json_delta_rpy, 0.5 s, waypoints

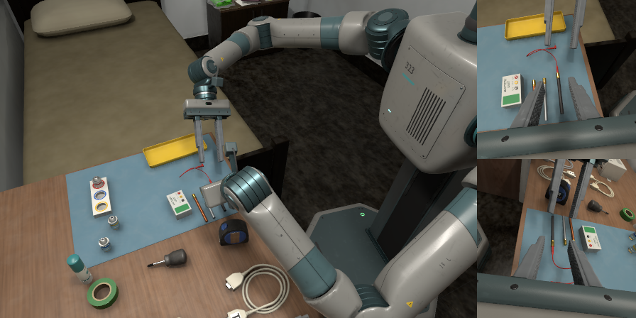R 605 -142 75, 10 79 -60, 97 5 22, 44. L 607 -41 69, 10 -69 -72, -98 -18 3, 45. Camera 697 513 733, -18 -68 -71, -97 25 0

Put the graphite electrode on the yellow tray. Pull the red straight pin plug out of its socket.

{"right": {"position": {"x": 8.8, "y": 22.9, "z": -25.7}, "rotation": {"roll": -9.3, "pitch": 11.8, "yaw": 4.1}}, "left": {"position": {"x": -2.7, "y": -13.0, "z": -20.6}, "rotation": {"roll": 3.3, "pitch": -1.1, "yaw": -1.5}}}
